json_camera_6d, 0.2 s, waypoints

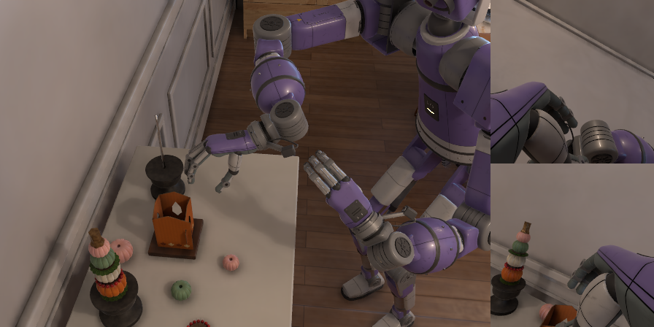R -84 40 1086, -45 82 36, -88 -34 -33, 50, tips 15 14 125, 21 79 125, 4 79 125, -12 80 122. L 159 -1 1029, -49 -66 57, 45 37 82, 40, tips 15 -19 124, 21 -74 125, 4 -74 125, -13 -75 122. Base. Camera 994, -1 -72 -69
{"right": {"position": [-0.084, 0.040, 1.086], "rotation": [0.147, 0.467, -0.872, -0.881, -0.340, -0.330], "gripper": 0.050, "thumb": [0.015, 0.014, 0.125], "index": [0.021, 0.079, 0.125], "middle": [0.004, 0.079, 0.125], "ring": [-0.012, 0.080, 0.122]}, "left": {"position": [0.159, -0.001, 1.029], "rotation": [0.750, -0.651, -0.117, 0.446, 0.367, 0.817], "gripper": 0.040, "thumb": [0.015, -0.019, 0.124], "index": [0.021, -0.074, 0.125], "middle": [0.004, -0.074, 0.125], "ring": [-0.013, -0.075, 0.122]}, "base": [0.000, 0.000, 0.000]}

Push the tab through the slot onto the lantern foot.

{"right": {"position": [-0.073, 0.030, 1.080], "rotation": [0.169, 0.442, -0.881, -0.841, -0.402, -0.363], "gripper": 0.050, "thumb": [0.015, 0.014, 0.125], "index": [0.021, 0.079, 0.126], "middle": [0.004, 0.080, 0.126], "ring": [-0.012, 0.080, 0.122]}, "left": {"position": [0.159, -0.001, 1.029], "rotation": [0.750, -0.651, -0.116, 0.445, 0.367, 0.817], "gripper": 0.040, "thumb": [0.015, -0.019, 0.124], "index": [0.021, -0.074, 0.125], "middle": [0.004, -0.074, 0.125], "ring": [-0.013, -0.074, 0.122]}, "base": [0.000, 0.000, 0.000]}
